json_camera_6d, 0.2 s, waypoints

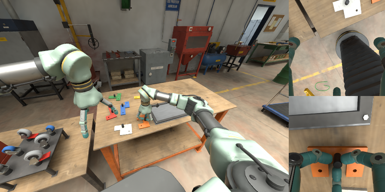R 7 172 720, 0 81 58, -26 56 -78, 18, tips 0 -18 133, 14 8 133, -15 8 133. L -207 94 418, 0 81 58, 91 -24 34, 142, tips 0 82 147, 71 -41 147, -71 -41 147. Base. Head -24 35. Camera 582, 0 -81 -58
{"right": {"position": [0.007, 0.172, 0.720], "rotation": [0.965, 0.153, -0.213, -0.263, 0.562, -0.784], "gripper": 0.018, "thumb": [0.000, -0.018, 0.133], "index": [0.014, 0.008, 0.133], "middle": [-0.015, 0.008, 0.133]}, "left": {"position": [-0.207, 0.094, 0.418], "rotation": [-0.415, -0.530, 0.740, 0.910, -0.240, 0.338], "gripper": 0.142, "thumb": [0.000, 0.082, 0.147], "index": [0.071, -0.041, 0.147], "middle": [-0.071, -0.041, 0.147]}, "base": [0.000, 0.000, 0.000], "head": [-0.427, 0.619]}

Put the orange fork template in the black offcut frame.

{"right": {"position": [0.007, 0.177, 0.723], "rotation": [0.963, 0.160, -0.218, -0.271, 0.563, -0.781], "gripper": 0.011, "thumb": [0.000, -0.014, 0.133], "index": [0.013, 0.008, 0.133], "middle": [-0.010, 0.006, 0.133]}, "left": {"position": [-0.207, 0.094, 0.418], "rotation": [-0.415, -0.530, 0.739, 0.910, -0.240, 0.338], "gripper": 0.142, "thumb": [0.000, 0.082, 0.147], "index": [0.071, -0.041, 0.147], "middle": [-0.071, -0.041, 0.147]}, "base": [0.000, 0.000, 0.000], "head": [-0.427, 0.619]}
